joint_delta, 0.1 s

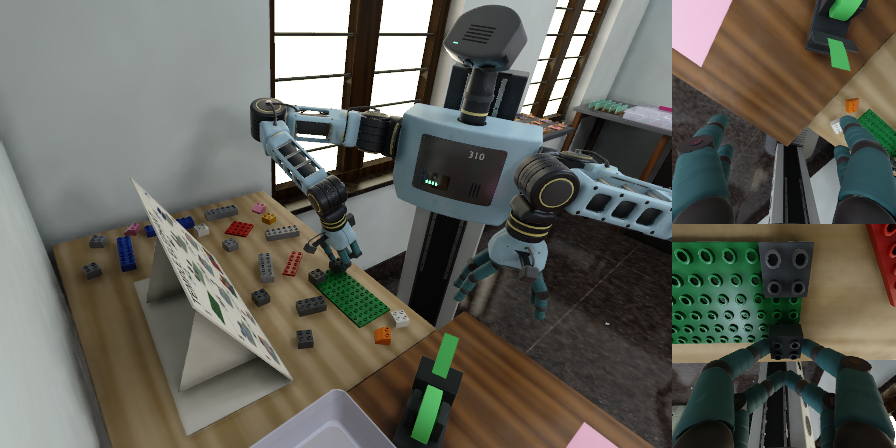R joints 101 67 -114 131 -75 79 -5, 286 -197 38, -32 13 -94, -42 -91 2, 25, tips 19 -19 130, 19 22 131, -19 6 127, -19 -4 126. L joints 101 45 -83 108 -78 101 -14, 431 150 190, -1 0 -100, 19 -98 0, 112, tips 19 66 131, 19 -66 131, -19 -66 131, -19 66 131. Torso joints 556. Base. Camera 1013 76 624, -78 -33 -53, -43 90 8

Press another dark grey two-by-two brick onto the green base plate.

R495497498499495495501486t500525488i500460478m500477485r500523485 B500500500
